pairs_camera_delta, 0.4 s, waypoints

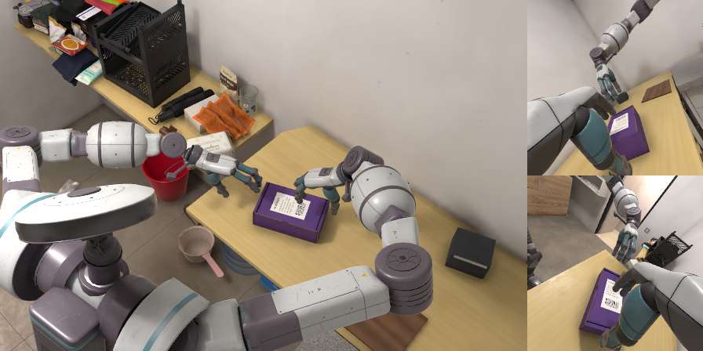R 164 84 1771, 2 64 77, -87 -37 33, 87, tips 21 4 154, 34 112 155, 9 112 155. L -74 45 1849, 49 65 58, -84 19 51, 100, tips 21 2 154, 30 -118 155, 6 -118 154. Base. Camera 2486, 3 -63 -77

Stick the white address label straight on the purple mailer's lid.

R: position x=+72 y=+25 z=-52 rotation rx=+3.2 ry=-0.7 rz=+10.3 grip=+12 thumb thumb_x=+0 thumb_y=-6 thumb_z=+0 index index_x=+0 index_y=+5 index_z=+0 middle middle_x=+0 middle_y=+6 middle_z=+0 | L: position x=-21 y=-18 z=-41 rotation rx=+2.1 ry=-15.1 rz=+3.4 grip=-1 thumb thumb_x=+0 thumb_y=+0 thumb_z=+0 index index_x=+0 index_y=+0 index_z=+1 middle middle_x=+0 middle_y=+0 middle_z=+0 | base forward=+0 left=+0 turn_left=+0.0
